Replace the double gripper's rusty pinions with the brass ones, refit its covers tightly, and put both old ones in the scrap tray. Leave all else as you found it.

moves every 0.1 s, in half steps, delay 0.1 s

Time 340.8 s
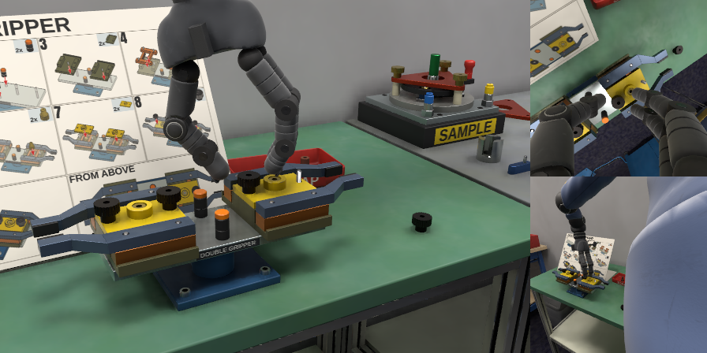C522 R494555409523597496596477482042t500467677i515531678m485532679e575423440

R505500502504544512500
R502500499501516506500
R496498493501502502500
hold
hold
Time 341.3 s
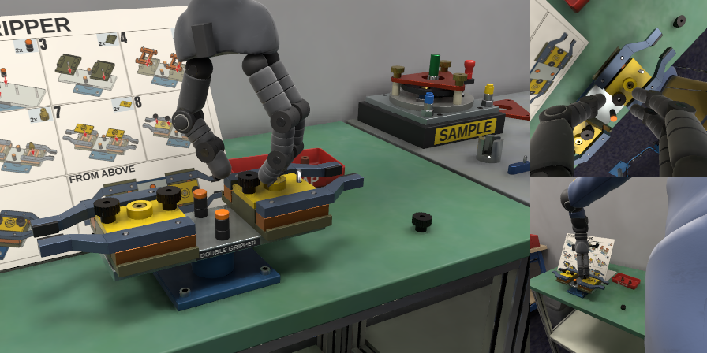C522 R494555409515599494590484458042t500467677i515531678m485532679e580426447

hold
R503498501
hold
R501498497
hold
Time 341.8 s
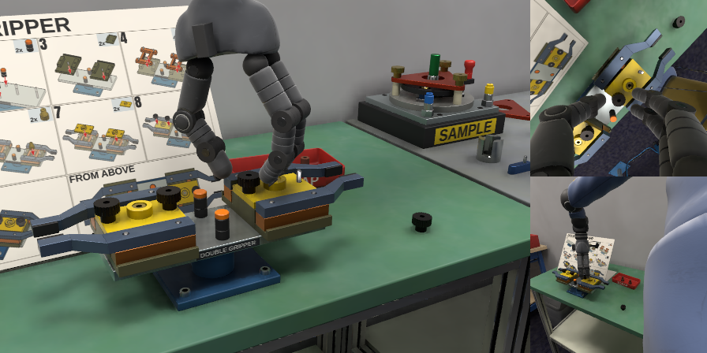C522 R495555409515599493590484459042t500467677i515531678m485532679e580426447

hold
R503498496503534505500t500505500i500495500m500495500
R503500496507568510500t500506500i500494500m500494500
R504504500510580511500t500506500e527530549
R504506498512574510500t500506500i500494500m500494500
R502504495512546510500t500506500i500494500m500494500
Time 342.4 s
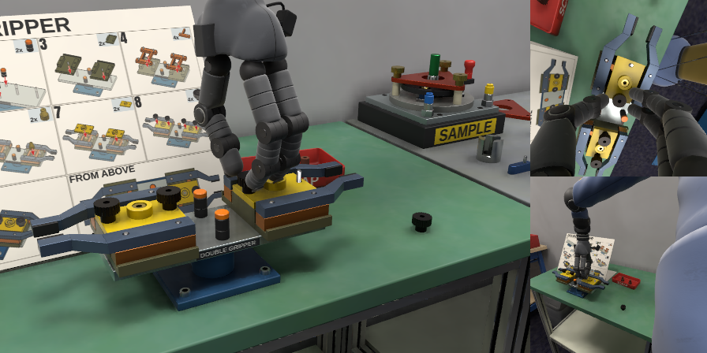C522 R495556409504600495556493418029t500474677i515525678m485526678e586432456

R501506493511516508500t500506500i500494500m500494500
R500504496507502505500t500506500i500494500m500494500
Rt500506500i500494500m500494500
Rt500501500i500494500m500494500
Ri500494499m500498499
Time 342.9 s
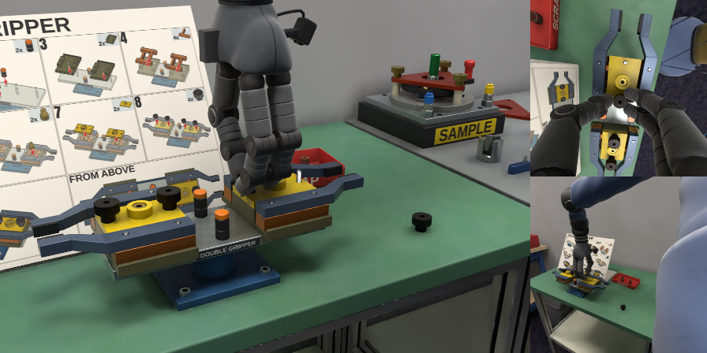C522 R495558409500600500551500414015t500480678i515517679m485518679e586431456

Rt500506497i500496498m500495498
Rt500517493i500490495m500489495
R499498498t500526489i500484493m500482493
R501498497500504500500t500527488i500481492m500480492
R501498497500528500500
R503498496502554499500e497514511
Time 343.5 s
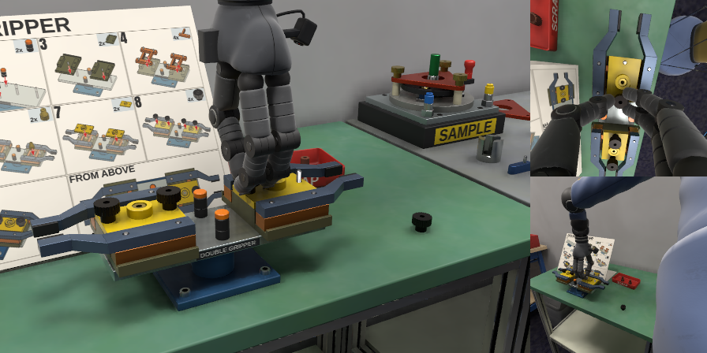C522 R495558409500600499542499409011t500483676i515514677m485517678e586433457

R503496496503568501500i500483493m500479492
R500496496503574501500m500479491
R501496497500572500500e498522514
R501498497500566500500
R500496496500542500500
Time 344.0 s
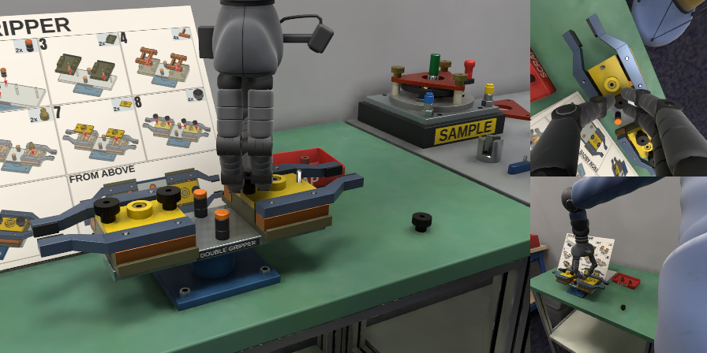C522 R496558409500600499486499401010t500483676i515513677m485518678e586436460

R498496496500516500500
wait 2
Rt500513495i500492497m500488496
R498494496t500501500i500499500m500499500
R498492496t500499500i500502500m500501500
R499488498t500498500i500503500m500503500
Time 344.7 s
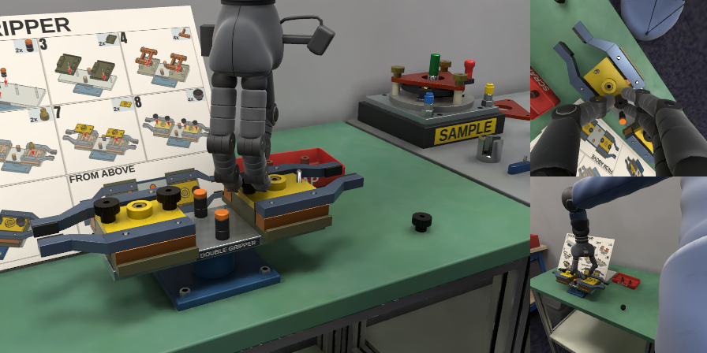C522 R496558409500600499474499404012t500482677i515514678m485519679e586438461

R497480499t500497499i500504499m500503499
R500472500t500493499i500509499m500507499
R513472503500494500500t500488500i500515500m500510500
R531472509500488500500t500490500i500513501m500508500e534480505
R555478519502480499500i500508501
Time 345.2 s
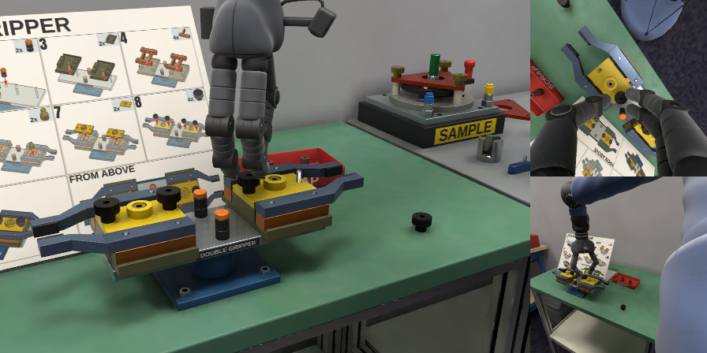C522 R498552410500600499476499403033t500472677i515526677m485528678e591434461

R574482527502474499500
R592490534500472500500
R604494541500472500500e603496539
R611498542499472498500e610496536
R609504538499472498500e608506535
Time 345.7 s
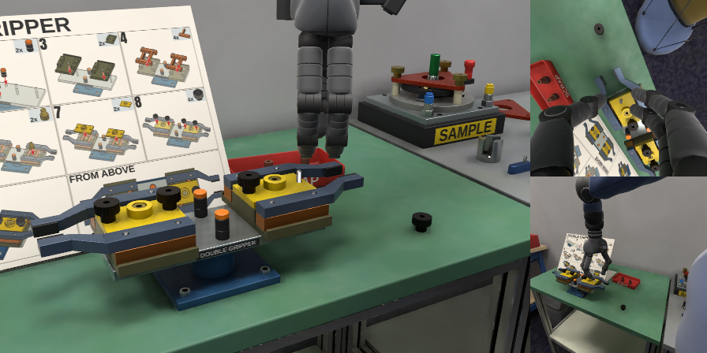C522 R518549418499600500498500400040t500468677i515530678m485531678e611431468

R602518538501472497500e597518536
R597534536501472497500e585528535
R578550530501472497500e565534534
R560562521501472497500e541540531
R537564510501472497500e514540527
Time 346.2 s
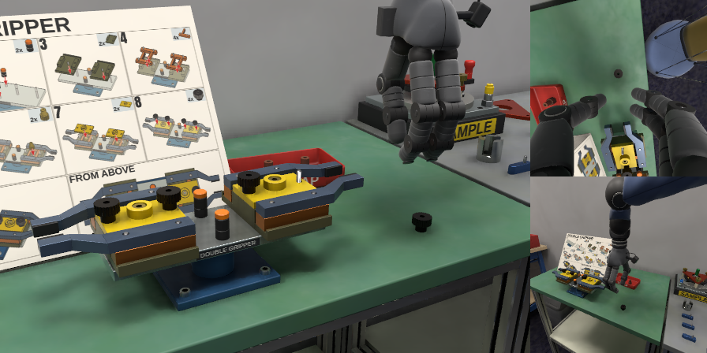C522 R547559429499600500527500404040t500468677i515530678m485531678e637438479

R520558503501476497500e498536523
R509548500500486500500e491530518
R504538498500492500500
R501520497
hold
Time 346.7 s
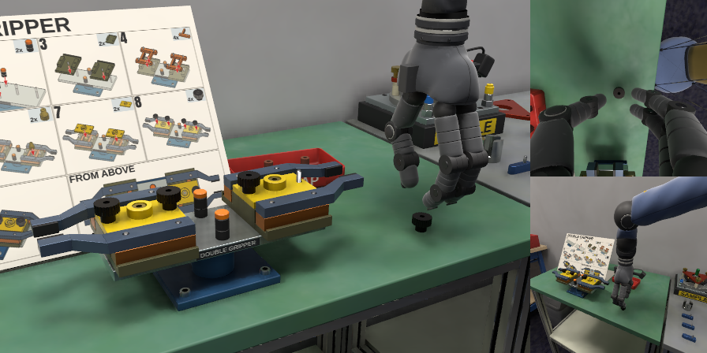C522 R551573431500600500542499409040t500468677i515530678m485531678e635445483

hold
R501496497
hold
hold
R498498496
hold
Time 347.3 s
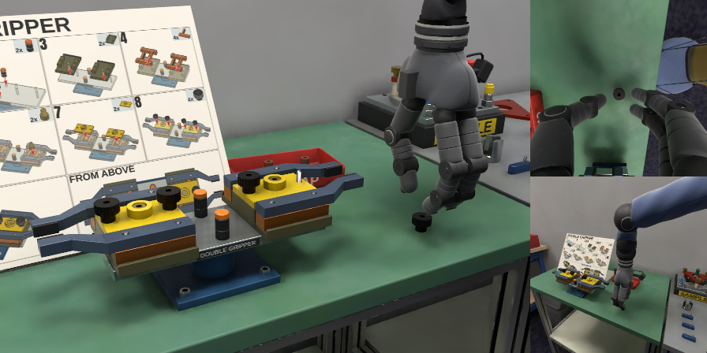C522 R551573430500600500542500409040t500468677i515530678m485531678e635445483

hold
hold
R499512498t500505500i500495500m500494500
R499526498
R499534498t500505500i500495500
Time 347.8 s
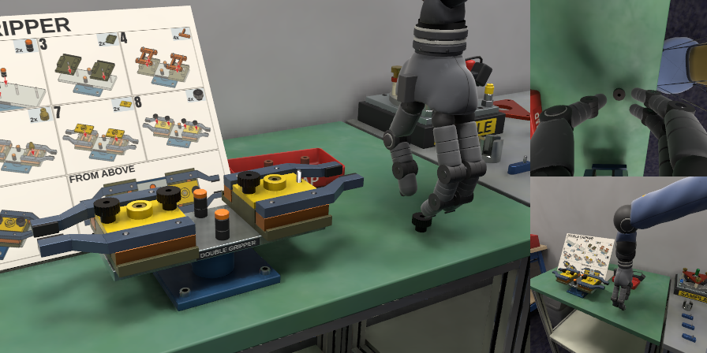C522 R551576430500600500542500409033t500471677i515527678m485527678e633447484

R499530498t500505500i500495500m500494500
R499524498t500505500i500495500m500494500
R500514496t500505500i500495500m500494500
R500506496t500505500i500495500m500494500
Rt500505500i500495500m500494500
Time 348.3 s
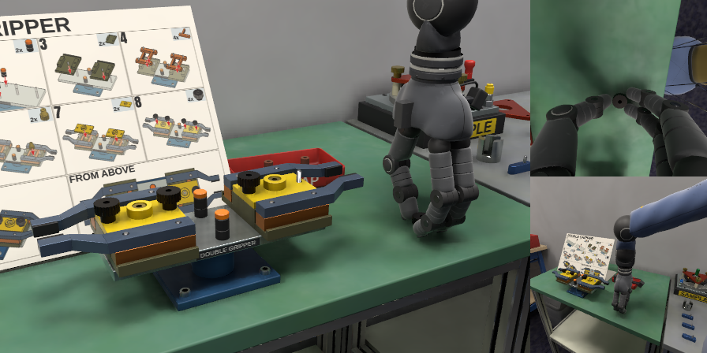C522 R550582430500600500541500409019t500478676i515521678m485519678e631451486

Rt500505500i500495500m500494500
Rt500499500i500495500m500498500
Rt500502499i500498499m500498499
Rt500505498i500497498m500496498
Ri500499499m500498499
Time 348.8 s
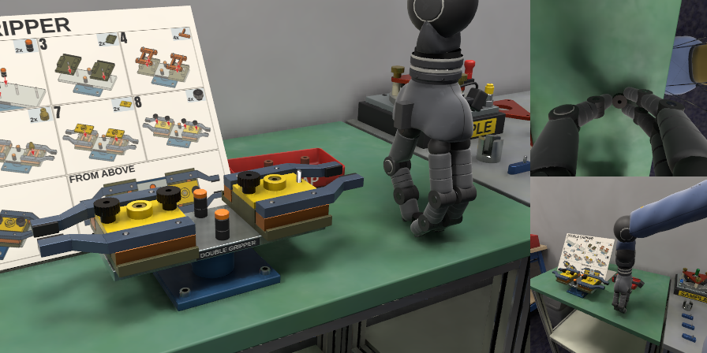C522 R550582430500600500541500409015t500479677i515518678m485516679e631451486

R501492497i500498499m500497499
R501486497t500504499e509492495
R501480497i500497499
R498472496
R498454496500494500500
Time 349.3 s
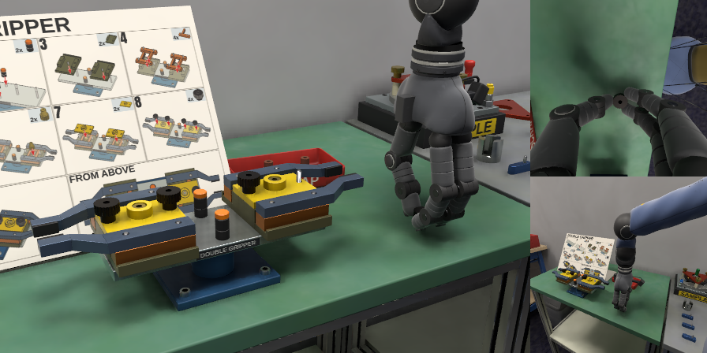C522 R550579430500600500542500409014t500480677i515518678m485516678e632448484

R496436497500486500500i500496499
R488418495502478499500e523452475
R476402488502474499500t500505499e514442466
R456404480499472498500t500505498m500496499e493446463
R438420475499470498500e467454465
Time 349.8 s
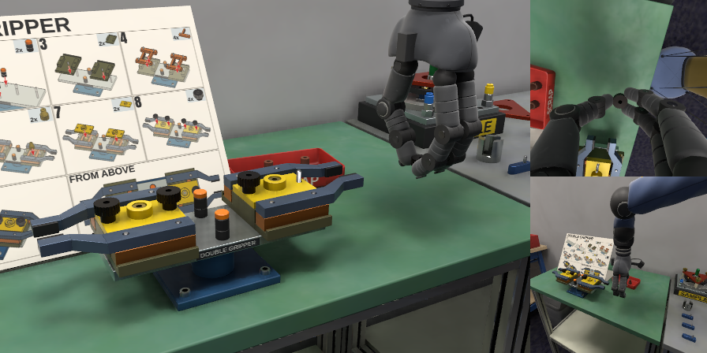C522 R545557428500600500559500419014t500480677i515518678m485516678e636435477

R417444469500470500500t500505498e435464466
R405468463500472500500e416478467
R402488462500472500500e408488469
R409498463500470500500e411496471
R423504468501472502500e425502476
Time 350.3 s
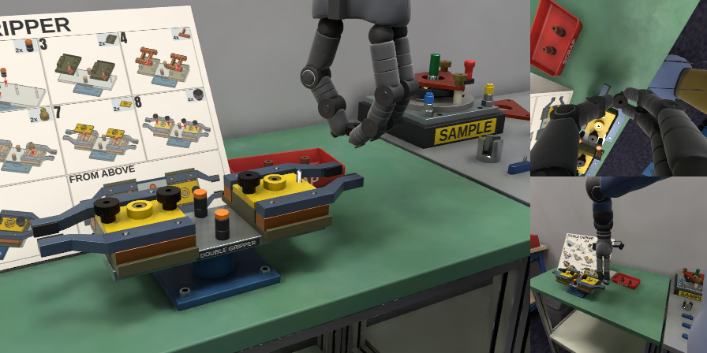C522 R521549420501600500579499439014t500481677i515518678m485516679e613428466

R436510472501474502500e438506480
R453516479499482503500e454510490
R469518487499492503500
R486512494
hold
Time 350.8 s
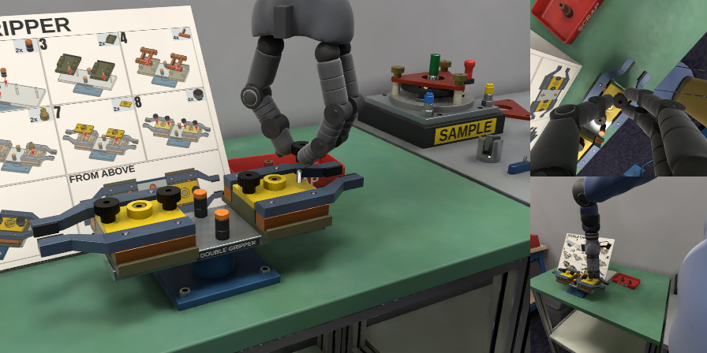C522 R509553416500600500587500451014t500481677i515518678m485516679e601429463

hold
hold
R500498496
R500500496500498500500
R498502496
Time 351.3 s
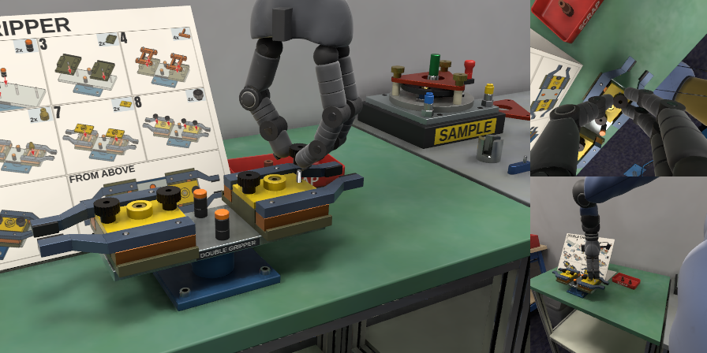C522 R509553415500600500587500451014t500481677i515518678m485516679e601429463

R498506496
R500508496
R501508497
R501508497
R500510496
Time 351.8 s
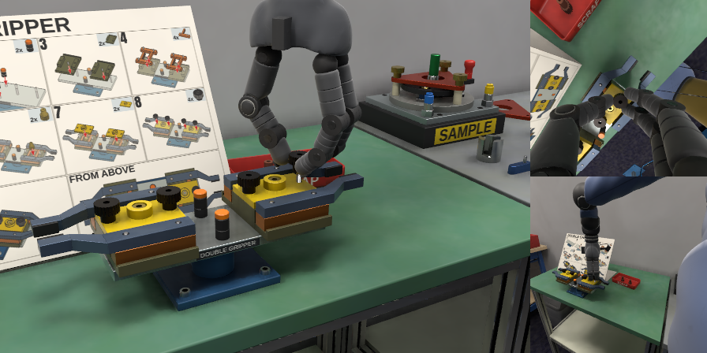C522 R509556415500600500587500451014t500481677i515518678m485516679e600431464

R500510496
hold
hold
R501496497
hold
R501496497502504499500
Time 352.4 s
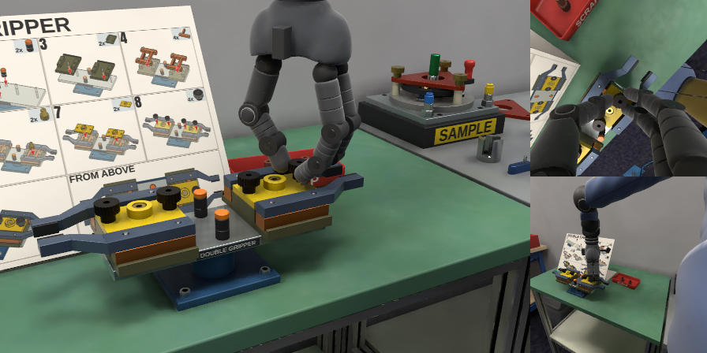C522 R509557415500600500587500451014t500480677i515518678m485516679e599432464

R499498498502532499500
R499498498500564500500e499516512
R502498499500578500500
R502498499500576500500
R499498498500548500500
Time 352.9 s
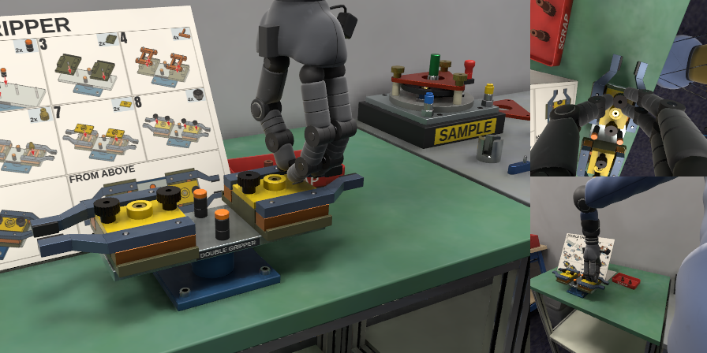C522 R509558416500600500551500414014t500480677i515518678m485516679e599436467

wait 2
R500498496500500500500t500504499
Rt500502500i500499500m500499500
R501496497t500499500i500501500m500501500
Rt500498500i500502500m500502500
Rt500497500i500504500m500504500
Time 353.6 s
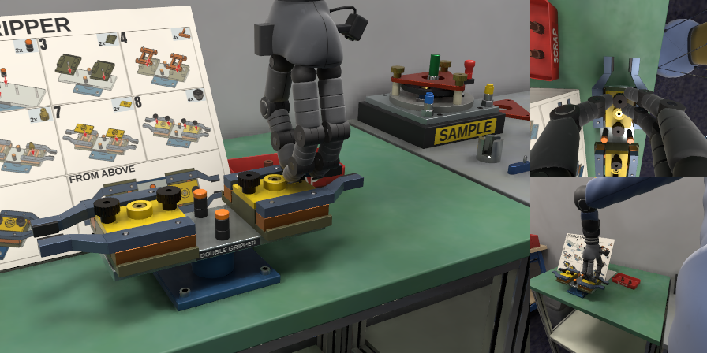C522 R509557416500600499544499410015t500480677i515518678m485516679e599436467

Rt500496500i500505500m500505500
Rt500490500i500511500m500514500
Rt500490500i500510500
Rt500492499
Rm500504499
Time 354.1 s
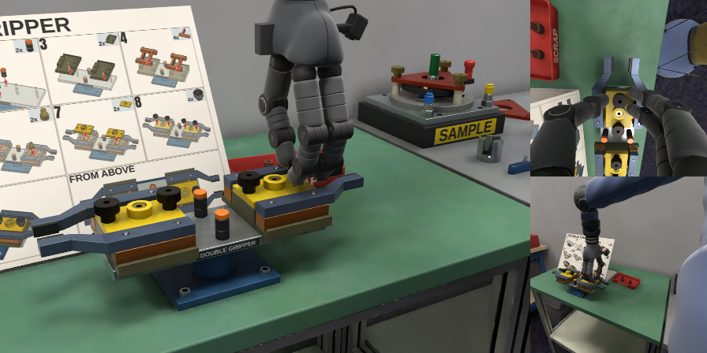C522 R509557416500600499544499410035t500470677i515528678m485527679e599436467

hold
hold
R499498498500504500500
R500494500487532496500e515522524
R503488501473566491500
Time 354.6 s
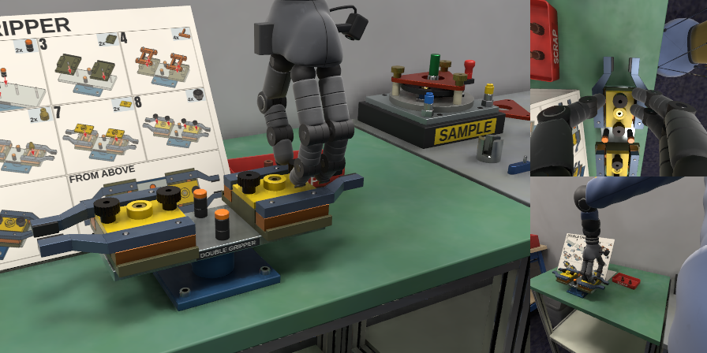C522 R509557416501600496535495406042t500467676i515531679m485531678e600438469

R506488504468582494500
R506488504472584498500e573572568
R504490500483584502500e564554550
R500494496495582503500e547538534
R486498498500552500500
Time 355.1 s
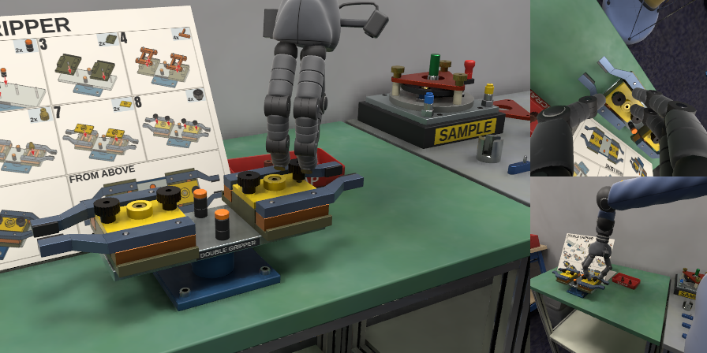C522 R510555416490597478460476412042t500467676i515531679m485531678e615452483

R466500504500518500500
R447500489
R443498468
R469500462e462500488
R506502472e497500499
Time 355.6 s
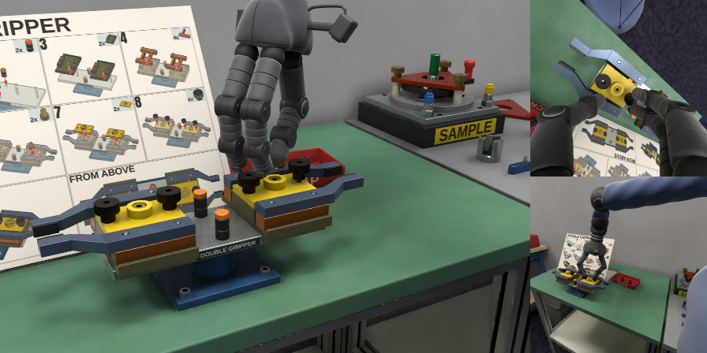C522 R499555412489597479452476415042t500467676i515531679m485531678e604453480

R528500493e523504511
R533498512e535508516
R534498510e535506516
R539498493e532506515
R534498478t500502500e521504510
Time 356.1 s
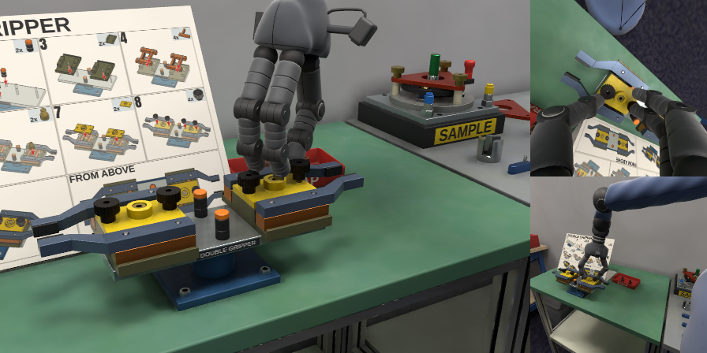C522 R507555413488597479453476415046t500463677i515531679m485531678e612453482

R525498469e510504506
R509498464t500506500e493502499
R500498460t500508499e485500497
R505496466t500509499e496500500
R517492480t500510498
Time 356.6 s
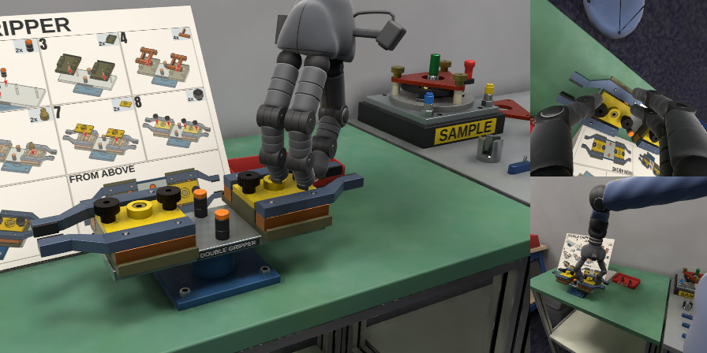C522 R511555405488597479452476415043t500466677i515531679m485531678e611452481

R521494519t500506499
R509496558t500499500
R475498565t500497500
R442498545e475504495
R426498504t500498500e445496481
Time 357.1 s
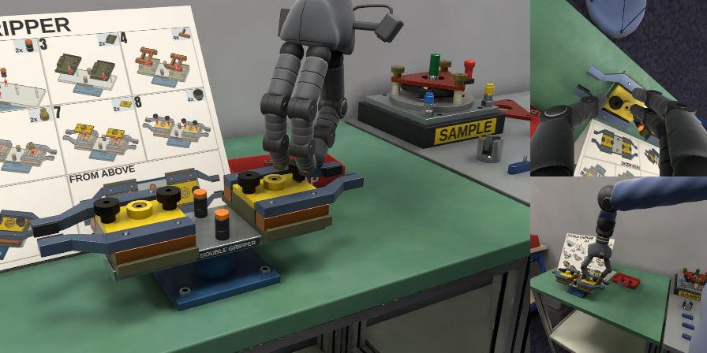C522 R508555417488597478453475415041t500468676i515531679m485531678e613453483

R433498469e436496476
R467500461
R506502472
R528502493
R532500510
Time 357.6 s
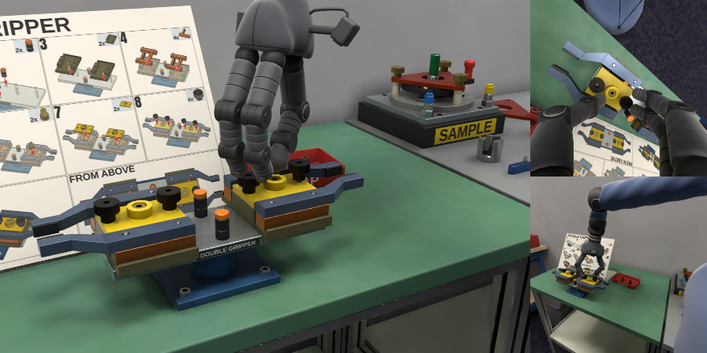C522 R502555412488597479453476415040t500468676i515531679m485531678e607453481

R534498510
R539498493t500499501
R534498478
R525498469e508500503
R510498461t500505499e495496498
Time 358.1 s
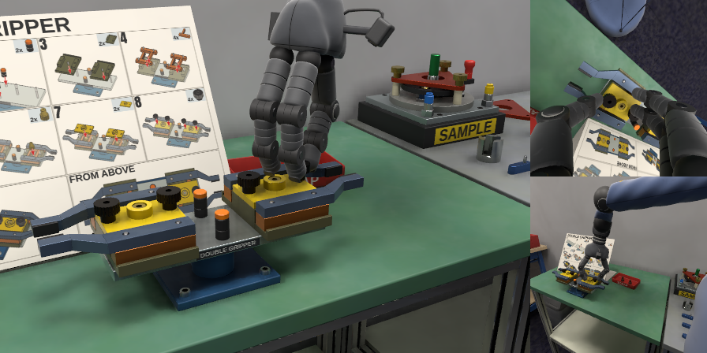C522 R510555411488597479453476415047t500462678i515531679m485531678e613453483

R500498460t500506499e485500497
R505496466t500508498e495500498
R516494478t500510498
R518492518
R509494558t500499500
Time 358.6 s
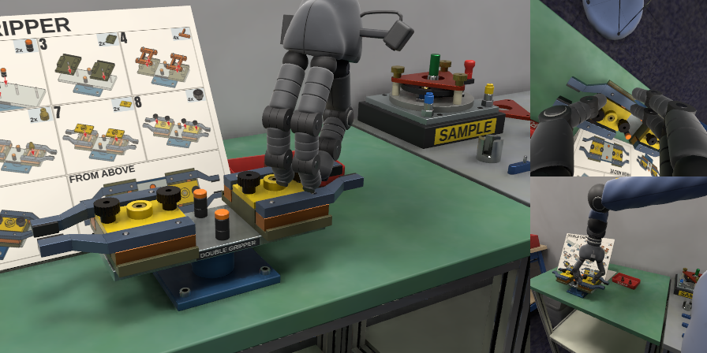C522 R513555407488597479453476415039t500470676i515531679m485531678e613452482

R476498564
R442500545e476506497
R426500504e443496482
R433498469e435496477
R467500461e460502487
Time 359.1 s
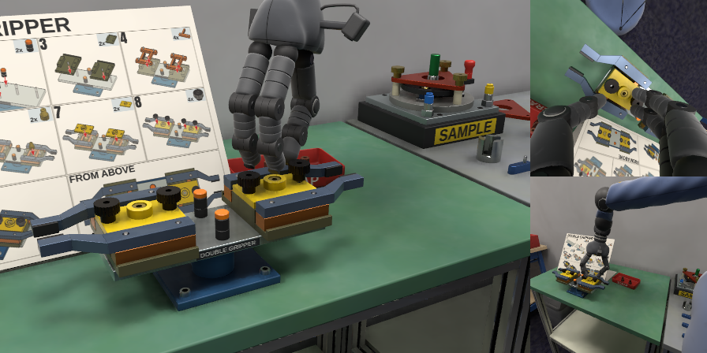C522 R500555414489597478453476415041t500468676i515531679m485531678e606453480

R506502472e496506502
R529500494e524506512
R533498512e535506516
R534500510e535506516
R538498494t500499501
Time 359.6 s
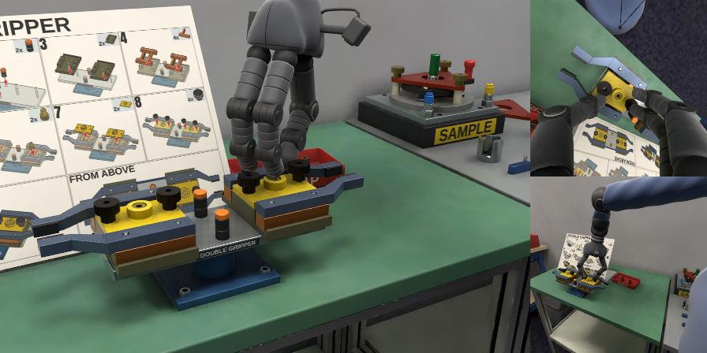C522 R505555414488597479453476415042t500466676i515531679m485531678e610453482

R534498478
R524498468
R511498461t500505499
R501498459t500507499
R507496465t500509498
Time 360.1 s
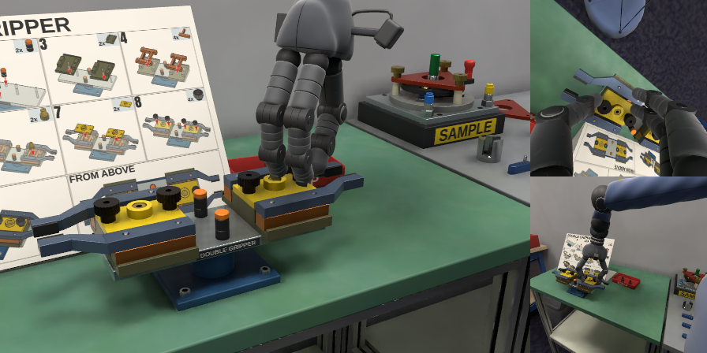C522 R511555408488597479453476415048t500461678i515531678m485531678e612453482

R517494476t500510498
R516494487
Rt500499500
hold
hold
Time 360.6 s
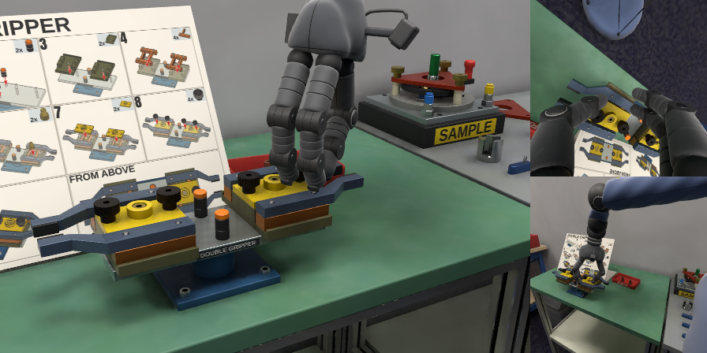C522 R513555404488597479453476415039t500469676i515531679m485531678e612453482

R503498532e527502509
R500498565500502500500t500499500e541506515
R473496566e513510509
R440500542e470506495
R426500500e442500483
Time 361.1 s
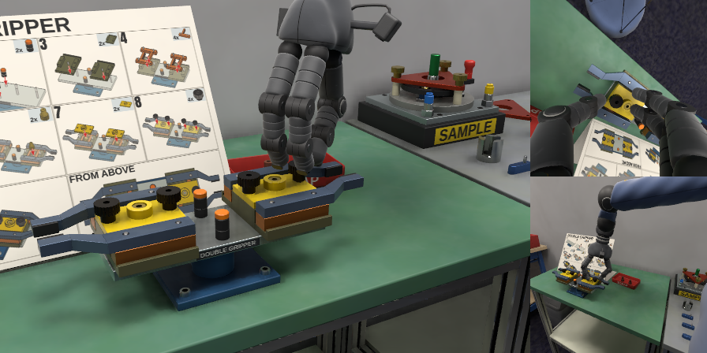C522 R507555417488597478452475416041t500467676i515531679m485531678e613454483

R434498467e435500479
R471500461e462502488
R509502473e499504503
R529500496e524506512
R533498512e536508518
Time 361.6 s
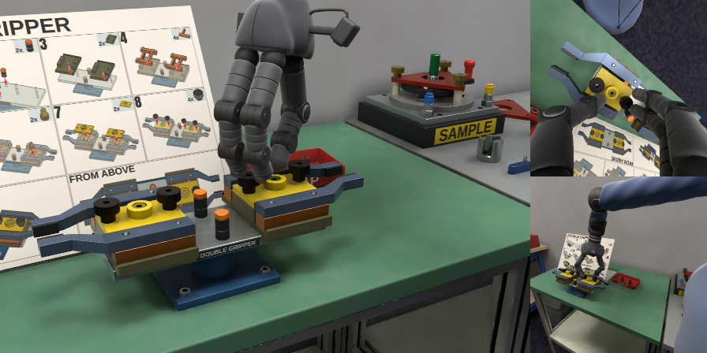C522 R502555412488597479452476416041t500468676i515531679m485531678e607453481

R535500507e534506514
R538498492
R533498476t500501500
R524498468t500504500
R508498462
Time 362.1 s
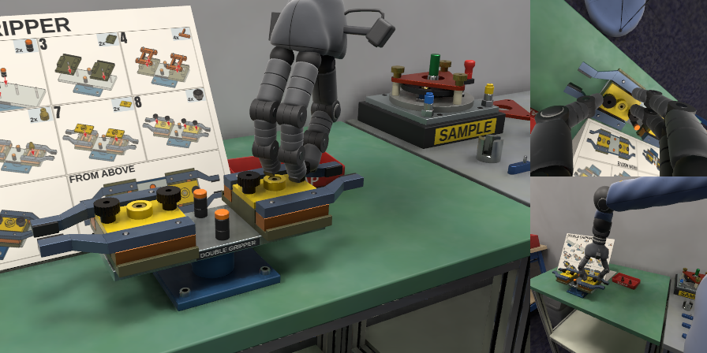C522 R510555411488597479452476416047t500462677i515531679m485531678e613453483

R500498460t500507499
R508496467t500509499
R518494482t500510498
R518494522t500505499e536502513
R506496560t500499500e542506517
